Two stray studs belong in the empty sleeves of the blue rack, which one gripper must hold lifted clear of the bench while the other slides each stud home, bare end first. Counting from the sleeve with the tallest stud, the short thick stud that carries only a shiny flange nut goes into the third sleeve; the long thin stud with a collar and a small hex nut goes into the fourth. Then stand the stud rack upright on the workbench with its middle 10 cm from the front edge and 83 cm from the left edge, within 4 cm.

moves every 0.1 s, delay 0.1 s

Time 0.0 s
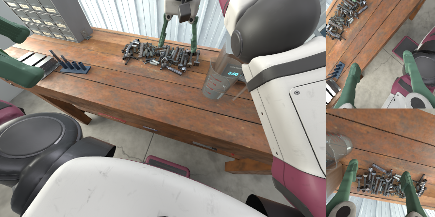C560 R512559345500600500405500530100e538523294 L450529289531590530560506420100e389520275

hold
R500498500e500498500 L500497500e500498500
R500491500e500492500 L500491500e500492500
R500483500e500484500 L500484499e500484500
R500477499e498473497 L501478499e499477492
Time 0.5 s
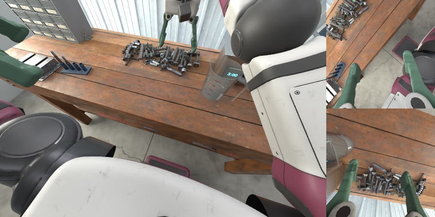C560 R512558345500600500405500530100e538524294 L450528289531590530560506420100e389521275

R500474500e496467495 L501474499e499473484
R500474500e497470496 L500474499e500474487
R500476500e499476499 L500476500e500477496
R500479501e501480501 L501479501e500480503
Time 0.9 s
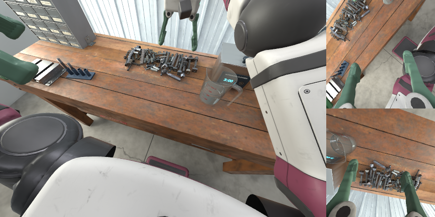C560 R512557345500600501405500530100e537521293 L450527289531590530560506420100e389519271

R500480502e501480501 L501480501e500480504
R500481501e501481501 L500481501e500481505
R500484500e503490504 L500484500e501485514
R500491499e504498505 L500491499e501492515
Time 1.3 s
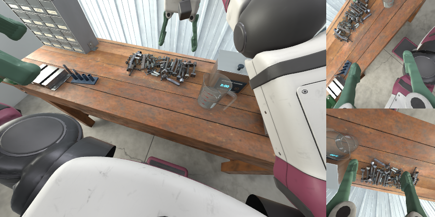C560 R512558345500600500405500530100e537521293 L450528289531590530560506420100e389520272

hold
hold
R500500500
hold
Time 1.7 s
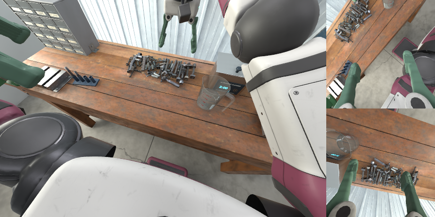C560 R512559345500600500405500530100e538523294 L450529289531590530560506420100e389520276

hold
R500500500500501501500 L499501503499500501500
R500500502500503503500 L498504509498499502500
R500501505501506506500 L495508518496497504500
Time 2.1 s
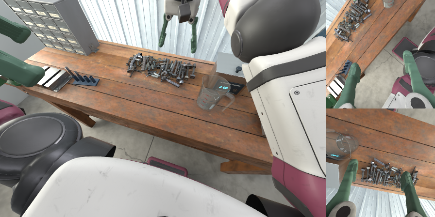C560 R512559345499600500405499531100e538523294 L450529290530591530560506420100e389520276

R500502508501510510460 L492512527494496506500
R500503509500513513460 L487519536490495508500
R501502510500516516460 L482525542487494508463
R502502510499517518500 L478529543487493507500
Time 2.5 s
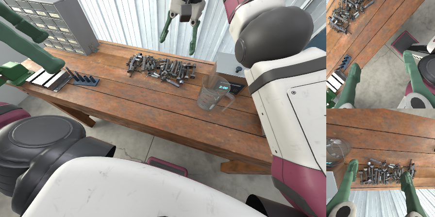C560 R512560348486599502411487544100e543528296 L446535300521595521564503423100e390520276

R504501509498518518463 L476533541487493505500
R505500507497518517500 L473536539487492502500
R506500505496517517500 L471538536489491500500
R507500503495516517500 L470540534492491499500
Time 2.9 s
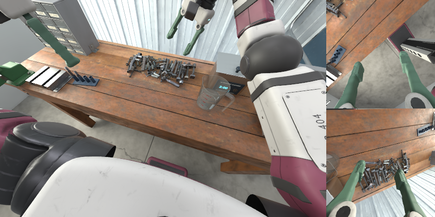C560 R513560352459591507436465568067e552538299 L434551320514599499573489432081e390519277

R508500502494516517500 L468542532494491498500
R511499500493516517500 L466543529497490497500
R512499499492515517500 L465544528500490495500
R512500497491514516500 L464543526503490495500
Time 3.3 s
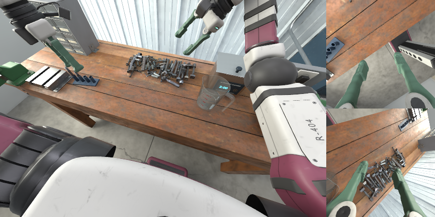C560 R518560353439579512465460584060e561549299 L420570333520598493580479444063e390523281

R512500495491514516500 L463542524506490495500e493519500
R513500493490513515500 L462541525510490495500e490522497
R514499491489512515500 L459541525514489495500e489527493
R514500490489511515500 L459538524517489496500e491523491
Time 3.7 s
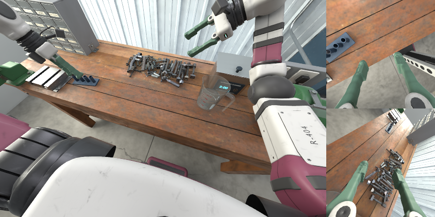C560 R523560351425565516492468594060e570560296 L403588343529596506586477454063e387531281

R514501489489510515500 L459534524519489497500e490519487
R513500487489508514500 L458531524523489498500
R513500486488507513500 L458529525526488500500
R511500486489506511500 L459526526527486501500
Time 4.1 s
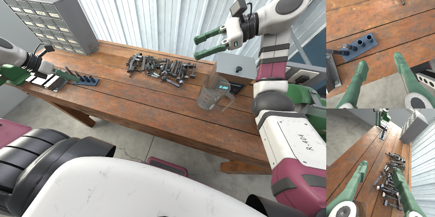C560 R529560346415550518512485598060e577570291 L386603352531587538591484463063e382542275

R509501488491505509500 L464521525528485501500
R506501491494503507500 L471517522526485502500
R504500495496502504500 L479513517520487502500
R503500498 L487509513515490501500
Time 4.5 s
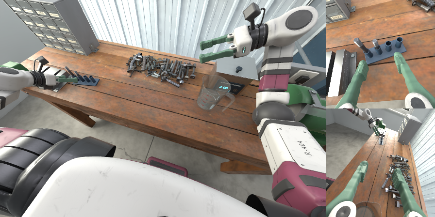C560 R533560341411541519520498598060e582577287 L372612362518567572598497479063e380559267

R501500499499500501500 L493506509510492501500
L497503505506495501500
hold
hold
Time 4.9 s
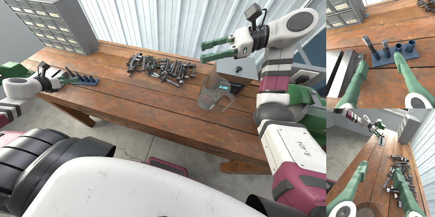C560 R533560341410540519520500598060e582577286 L369614365510558581599500488063e381567264

hold
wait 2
L501502504
L501505508
L502507511
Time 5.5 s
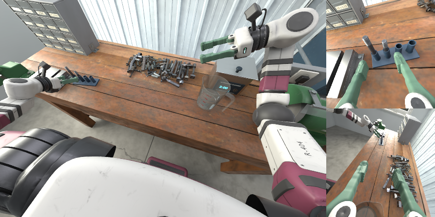C560 R533560341410541518520500598060e582577286 L369614365510557581599500488063e381568265

L502508511
L502507509
L501505506
L501505507
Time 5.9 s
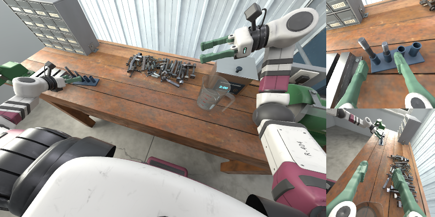C560 R533560341410541518520500598060e582577286 L370618370510557581599500488063e384575270

L501506509
L501507510
L501507510
L502507509
